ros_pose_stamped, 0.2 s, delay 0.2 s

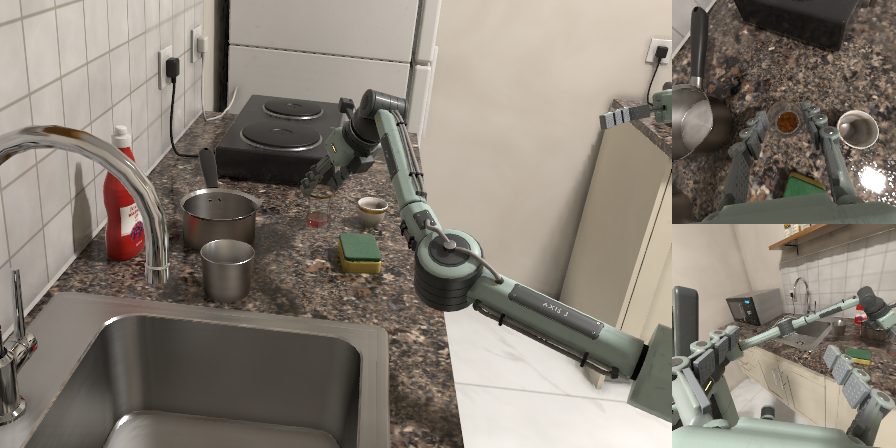R 397 -90 320, 7 100 -7, 92 -9 -39, 116. L 847 145 91, 61 -7 -79, -12 -99 0, 51. Camera -43 957 579, 65 -63 -43, -66 -75 9
right_pose: {position: {x: 0.3970, y: -0.0904, z: 0.3197}, orientation: {x: -0.622, y: -0.385, z: -0.396, w: 0.555}}
right_gripper: {position: 0.1160}
left_pose: {position: {x: 0.8475, y: 0.1454, z: 0.0914}, orientation: {x: 0.944, y: -0.056, z: 0.325, w: 0.018}}
left_gripper: {position: 0.0507}

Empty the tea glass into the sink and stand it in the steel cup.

left_pose: {position: {x: 0.8476, y: 0.1464, z: 0.1004}, orientation: {x: 0.944, y: -0.057, z: 0.325, w: 0.019}}
left_gripper: {position: 0.0378}
